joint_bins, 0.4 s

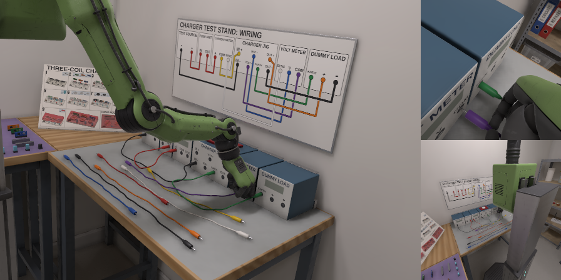R joints 13 22 66 -68 92, 494 -401 31, 21 26 -94, 0 -96 -26, 0, tips 17 40 106, 19 56 107, 7 45 64, -10 42 57. Torso joints 919. Base. Camera -405 -938 536, 76 57 -31, 62 -78 11

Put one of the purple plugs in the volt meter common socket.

144 126 106 133 122 1 128 129 127 128 126 127 128 128 127 128 128 128 128 128 128 128
